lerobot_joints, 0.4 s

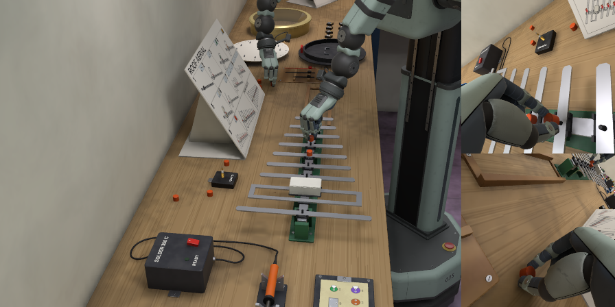R joints 73 99 67 116 28 -15 -138, 288 -359 814, 1 0 -100, 50 87 1, 3, tips 13 28 105, 14 50 106, 5 37 56, -8 34 50. L joints 121 0 22 107 24 22 7, 530 108 888, 0 0 -100, -100 0 0, 4, tips 14 -27 105, 14 -50 106, 6 -38 53, -8 -36 46. Torso joints 766. Base. Camera 1447 1110 1638, -47 -72 -51, -82 57 -5
{"right_j1.pos": 73.0, "right_j2.pos": 98.8, "right_j3.pos": 67.3, "right_j4.pos": 115.6, "right_j5.pos": 27.6, "right_j6.pos": -14.6, "right_j7.pos": -138.2, "right_grip.pos": 4, "right_thumb_x.pos": 12.6, "right_thumb_y.pos": 27.8, "right_thumb_z.pos": 104.8, "right_index_x.pos": 13.5, "right_index_y.pos": 49.9, "right_index_z.pos": 105.9, "right_middle_x.pos": 5.5, "right_middle_y.pos": 36.8, "right_middle_z.pos": 56.2, "right_ring_x.pos": -8.1, "right_ring_y.pos": 34.0, "right_ring_z.pos": 50.2, "left_j1.pos": 121.2, "left_j2.pos": 0.2, "left_j3.pos": 22.2, "left_j4.pos": 107.1, "left_j5.pos": 23.7, "left_j6.pos": 22.0, "left_j7.pos": 6.9, "left_grip.pos": 5, "left_thumb_x.pos": 13.6, "left_thumb_y.pos": -27.3, "left_thumb_z.pos": 104.6, "left_index_x.pos": 13.5, "left_index_y.pos": -49.6, "left_index_z.pos": 105.9, "left_middle_x.pos": 5.8, "left_middle_y.pos": -38.0, "left_middle_z.pos": 52.7, "left_ring_x.pos": -8.4, "left_ring_y.pos": -36.1, "left_ring_z.pos": 46.3, "t1.pos": 765.6, "forward.pos": 0.0, "left.pos": 0.0, "turn_left.pos": 0.0}

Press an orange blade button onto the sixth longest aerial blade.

{"right_j1.pos": 73.0, "right_j2.pos": 98.8, "right_j3.pos": 67.3, "right_j4.pos": 115.6, "right_j5.pos": 27.6, "right_j6.pos": -14.6, "right_j7.pos": -138.2, "right_grip.pos": 0, "right_thumb_x.pos": 13.1, "right_thumb_y.pos": 37.4, "right_thumb_z.pos": 101.5, "right_index_x.pos": 14.3, "right_index_y.pos": 39.8, "right_index_z.pos": 102.6, "right_middle_x.pos": 5.5, "right_middle_y.pos": 37.8, "right_middle_z.pos": 52.7, "right_ring_x.pos": -8.1, "right_ring_y.pos": 35.0, "right_ring_z.pos": 47.0, "left_j1.pos": 119.9, "left_j2.pos": -0.2, "left_j3.pos": 22.0, "left_j4.pos": 106.5, "left_j5.pos": 23.6, "left_j6.pos": 22.7, "left_j7.pos": 7.0, "left_grip.pos": 0, "left_thumb_x.pos": 14.0, "left_thumb_y.pos": -37.1, "left_thumb_z.pos": 101.7, "left_index_x.pos": 15.1, "left_index_y.pos": -39.7, "left_index_z.pos": 102.8, "left_middle_x.pos": 5.8, "left_middle_y.pos": -38.0, "left_middle_z.pos": 52.6, "left_ring_x.pos": -8.4, "left_ring_y.pos": -36.2, "left_ring_z.pos": 46.3, "t1.pos": 765.6, "forward.pos": 0.1, "left.pos": 0.0, "turn_left.pos": 0.0}
